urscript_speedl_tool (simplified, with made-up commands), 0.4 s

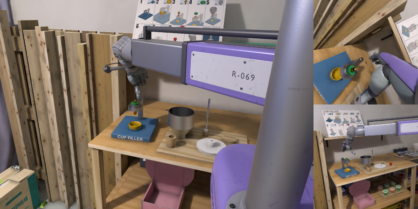R -63 303 929, 31 95 5, -6 -3 100, 93, tips 15 -31 110, 21 120 109, 4 123 111, -13 122 109, -30 117 85. Camera 1300, 1 36 93, 100 -3 0

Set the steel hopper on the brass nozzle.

speedl(in_tool([-0.204, -0.058, 0.093, -0.08, 0.42, -0.51]), a=5)
rq_move(0)
set_thumb([0.002, 0.019, 0.011])
set_index([0.000, -0.008, 0.003])
set_middle([0.000, -0.005, 0.002])
set_ring([0.000, -0.004, 0.003])
set_little([0.001, -0.003, 0.004])
